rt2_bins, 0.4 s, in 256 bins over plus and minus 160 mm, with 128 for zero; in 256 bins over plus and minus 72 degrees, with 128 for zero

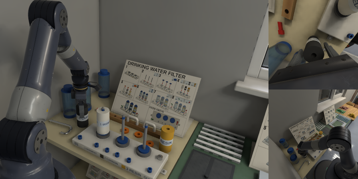R 478 165 81, -1 0 -100, -76 -65 1, 74. Base. Camera -217 -490 686, 79 42 -45, 50 -87 6

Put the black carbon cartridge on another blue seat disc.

0 128 128 128 128 128 128 175 128 128 128
